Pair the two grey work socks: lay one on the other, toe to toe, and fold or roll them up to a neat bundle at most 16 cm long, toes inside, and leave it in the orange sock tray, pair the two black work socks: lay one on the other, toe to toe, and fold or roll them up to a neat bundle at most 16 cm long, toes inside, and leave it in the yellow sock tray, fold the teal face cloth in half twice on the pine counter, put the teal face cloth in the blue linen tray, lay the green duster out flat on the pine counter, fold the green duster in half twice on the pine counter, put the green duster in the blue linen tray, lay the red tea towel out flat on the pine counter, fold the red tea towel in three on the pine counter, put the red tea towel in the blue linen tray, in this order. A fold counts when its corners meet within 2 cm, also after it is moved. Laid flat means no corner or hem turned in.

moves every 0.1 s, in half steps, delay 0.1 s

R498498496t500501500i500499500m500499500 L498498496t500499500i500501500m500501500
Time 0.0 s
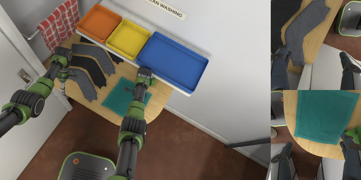C569 R539786343500600500522500598126t500425646i512574647m488574647e525700280 L431786367500600500478500402126t500575645i512426647m488426647e417700304

R497498497501502498500t500509500i500491500m500491500 L500500497503502500500t500491500i500509500m500509500
R494500501504504495500t500512500i500488500m500488500 L498502499504504498500t500488500i500512500m500512500
R489502504506510492500t500511500i500489500m500489500 L498508499510508498500t500489500i500511500m500511500
R484506507510516488500t500510499i500490499m500490499 L496514499514514496500t500489500i500511500m500511500
R478508511515520484500t500511500i500489500m500489500 L494520501518518494500t500489500i500511500m500511500
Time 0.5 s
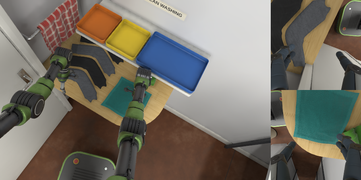C569 R538787344502600502524498597106t500438646i512561647m488561647e524702279 L431787367501600503476503403107t500563646i512439647m488439647e417702302

R473510514518524481500t500511500i500489500m500489500 L495524503521522494500t500489500i500511500m500511500
R469510516519528480500t500512500i500488500m500488500 L495526503522524495500t500489500i500511500m500511500
R466512516519532480500t500511500i500489500m500489500 L495526503524528496500t500489500i500511500m500511500
R466512516520534482500t500511500i500489500m500489500 L496524505524530496500t500489500i500511500m500511500
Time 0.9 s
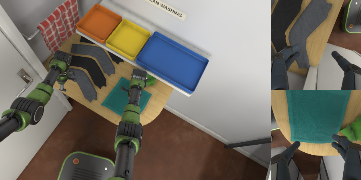C569 R534788346513599510536486592078t500452646i512547647m488547647e520706275 L430791368505599513465514407080t500549646i512452647m488452647e416708295

R465510515518534484500t500511500i500488500m500488500 L496522502524530496500t500489500i500511500m500511500
R463508514520534485500t500504500i500497500m500497500 L496520499524530496500t500499500i500501500m500501500
R461506510519534487500t500515497i500489498m500489498 L495518496523530498500t500490498i500508499m500508499
R461504507520536488500t500503499i500498499m500498499 L494514495521532499500t500495500i500504500m500504500
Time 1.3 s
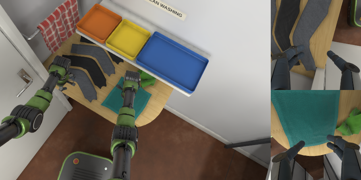C569 R529790349525596516550473582058t500462646i512537647m488537647e516709271 L430795369510597524451526417062t500540646i512461647m488461647e414713288

R459504503520536491500t500514497i500488498m500488498 L494512492520532501500i500505500m500505500
R458504502519538492500t500497501i500500501m500500501 L493510489519532502500t500490498i500508499m500508499
R456504497518538494500 L493508487519532502500t500499500i500501500m500501500
R456502497517538495500i500504501m500504501 L493504484517532504500t500502500
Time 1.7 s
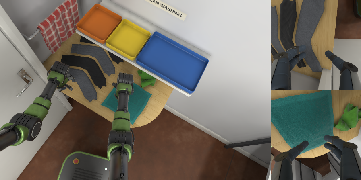C569 R524791350532593519562464570040t500472644i512529646m488529646e513712268 L429797368514594531439533428048t500532645i512467647m488467647e413716282

R454502493517538498500 L491502482515532504500
R452500492517538501500 L491502480513532506500i500499500m500499500
R450500488516540503500 L490500477513532506500
R449500484515540504500 L489500473512532507500
